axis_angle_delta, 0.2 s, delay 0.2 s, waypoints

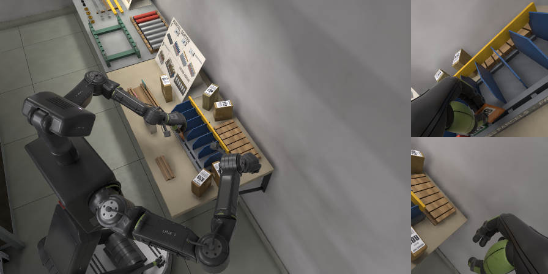R 521 -323 262, 2 1 -100, 100 1 2, 26, tips 15 26 125, 24 67 125, 6 67 125, -10 40 66, -22 39 59. L 533 104 96, 12 6 -99, -97 22 -10, 0, tips 15 -39 125, 24 -55 125, 6 -54 126, -10 -42 56, -22 -42 51. Base. Camera -17 -668 1326, 41 43 -81, 74 -67 1

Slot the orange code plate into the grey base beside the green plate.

right position: 0.0 0.0 0.1; rotation: -0.98 0.11 0.16 0.1; gripper: 2.6; thumb: 0.0 0.0 0.0; index: 0.0 0.1 0.0; middle: 0.0 0.0 0.0; ring: 0.0 0.0 0.0; little: 0.1 0.0 -0.1
left position: 0.3 0.0 -1.0; rotation: 0.10 -0.60 0.79 0.8; gripper: 0.0; thumb: 0.1 -1.4 -0.6; index: -0.2 0.7 -0.2; middle: 0.0 0.8 -0.4; ring: 0.0 0.1 0.1; little: 0.0 0.0 0.0
base: 0.0 0.0 0.0
